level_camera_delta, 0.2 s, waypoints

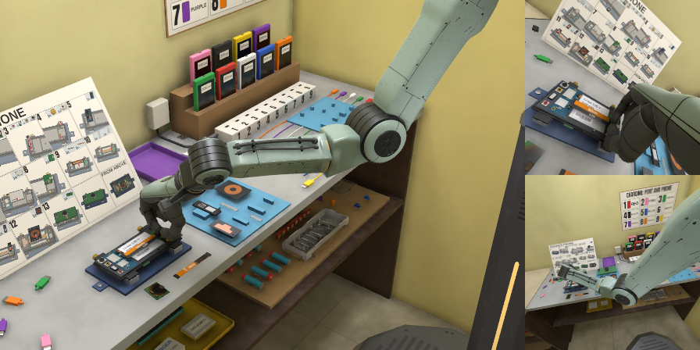R -200 833 1114, -4 100 3, -72 -5 70, 0, tips 23 45 129, 25 68 130, 8 53 81, -13 50 73. Camera 874, 1 52 85, 100 -1 0

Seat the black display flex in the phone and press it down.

R499500498496501494500t501503499i501497500m500500499r500500500
